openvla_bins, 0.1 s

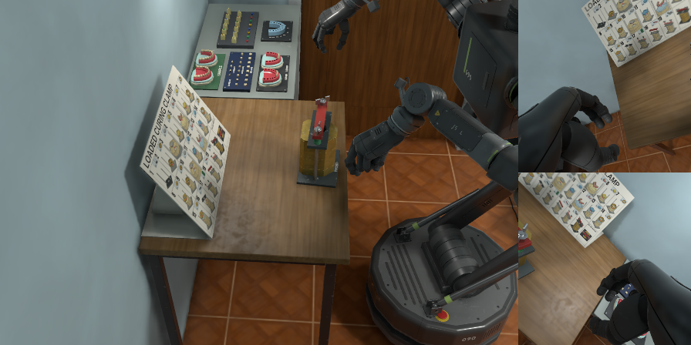R 214 -372 1733, 3 71 70, -99 11 -8, 31, tips 15 24 124, 24 70 126, 6 69 125, -10 40 66, -21 39 60. L 252 -12 1378, 3 71 70, 99 -12 7, 31, tips 15 -24 125, 24 -70 125, 6 -70 126, -10 -40 66, -21 -39 60. Base. Camera 1219, -3 -71 -70

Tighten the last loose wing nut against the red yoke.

done
